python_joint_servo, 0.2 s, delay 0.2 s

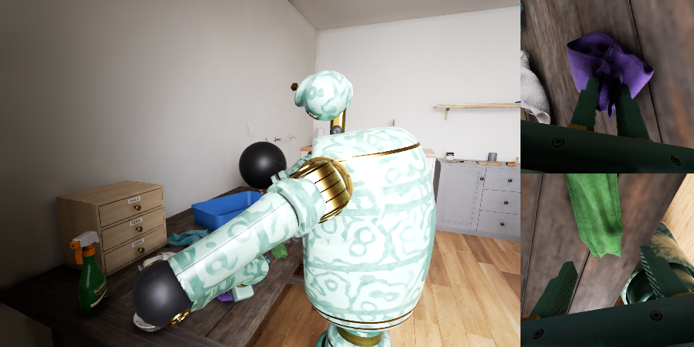R joints 87 58 -100 140 100 -99 170, 320 -214 89, -1 -1 -100, -83 -56 2, 70. L joints 68 55 -112 139 12 -65 4, 360 114 41, 56 -45 -70, -56 42 -71, 20. Torso joints 277. Base. Camera -47 774 539, 41 -89 -19, -91 -42 0
right.servo_j([1.514, 1.012, -1.746, 2.442, 1.751, -1.736, 2.974])
right.gripper.move(0.070)
left.servo_j([1.182, 0.958, -1.954, 2.423, 0.213, -1.141, 0.077])
left.gripper.move(0.020)
torso.move(0.277)
base.move(0.000, 0.000, 0.000)

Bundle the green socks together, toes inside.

left.servo_j([1.227, 0.966, -1.969, 2.451, 0.337, -1.169, 0.036])
